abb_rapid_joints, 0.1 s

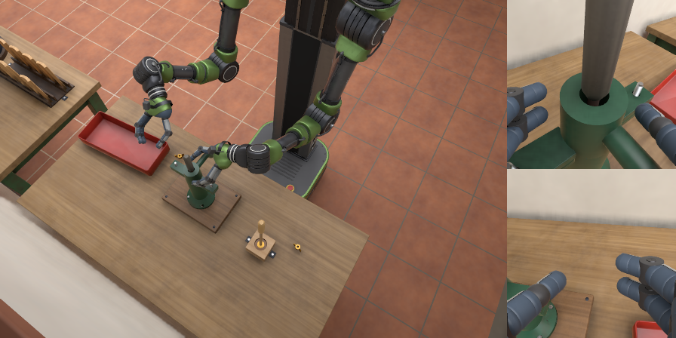R joints 19 7 120 -116 94 -120, 612 -227 1109, 83 21 -51, 24 -97 -1, 43, tips 0 -31 145, 12 29 146, -12 29 147. L joints -12 10 106 65 -81 47, 608 -55 1066, 69 -58 -42, -64 -77 0, 76, tips 0 47 145, 12 -46 146, -12 -46 147. Torso joints 672. Base. Camera 930 396 2101, -37 -25 -89, -54 84 -1
T_ROB_R: MoveAbsJ [18.6,7.4,120.0,-115.8,94.1,-119.9], vmax, fine, tool0;
T_ROB_R: g_MoveTo 42.8;
T_ROB_R: Set_thumb [0.0,-30.8,145.0];
T_ROB_R: Set_index [11.5,28.9,146.1];
T_ROB_R: Set_middle [-11.5,29.4,146.5];
T_ROB_L: MoveAbsJ [-12.2,9.6,105.6,64.6,-81.5,47.1], vmax, fine, tool0;
T_ROB_L: g_MoveTo 75.9;
T_ROB_L: Set_thumb [0.0,47.1,145.4];
T_ROB_L: Set_index [11.5,-46.1,146.4];
T_ROB_L: Set_middle [-11.5,-45.8,146.9];
Set_torso [671.6];
Set_base [0.0,0.0,0.0];

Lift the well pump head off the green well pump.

T_ROB_R: MoveAbsJ [18.9,7.6,119.7,-115.0,94.5,-120.9], vmax, fine, tool0;
T_ROB_R: g_MoveTo 42.6;
T_ROB_R: Set_thumb [0.0,-30.9,145.0];
T_ROB_R: Set_index [11.5,29.3,146.0];
T_ROB_R: Set_middle [-11.5,29.6,146.4];
T_ROB_L: MoveAbsJ [-12.4,9.8,105.0,64.4,-81.2,46.9], vmax, fine, tool0;
T_ROB_L: g_MoveTo 76.3;
T_ROB_L: Set_thumb [0.0,47.2,145.4];
T_ROB_L: Set_index [11.5,-45.5,146.8];
T_ROB_L: Set_middle [-11.5,-46.1,146.9];
Set_base [0.1,-0.1,0.0];
